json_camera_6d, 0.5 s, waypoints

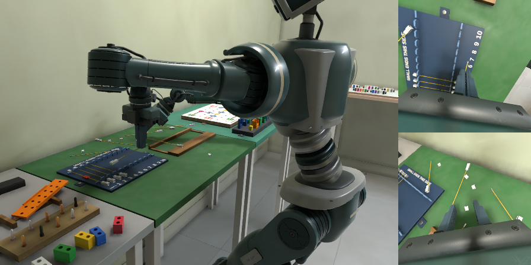R -233 -4 1314, -72 70 1, -27 -29 92, 40. L -181 36 1042, -4 95 30, 87 18 -46, 1. Base. Camera 446, 4 -95 -30
{"right": {"position": [-0.233, -0.004, 1.314], "rotation": [-0.641, -0.657, -0.396, -0.272, -0.288, 0.918], "gripper": 0.040}, "left": {"position": [-0.181, 0.036, 1.042], "rotation": [0.498, -0.244, 0.832, 0.866, 0.185, -0.465], "gripper": 0.001}, "base": [0.000, 0.000, 0.000]}

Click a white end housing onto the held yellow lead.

{"right": {"position": [-0.233, -0.003, 1.313], "rotation": [-0.642, -0.658, -0.394, -0.271, -0.286, 0.919], "gripper": 0.040}, "left": {"position": [-0.181, 0.037, 1.042], "rotation": [0.497, -0.245, 0.833, 0.867, 0.184, -0.463], "gripper": 0.000}, "base": [-0.001, -0.001, -0.001]}
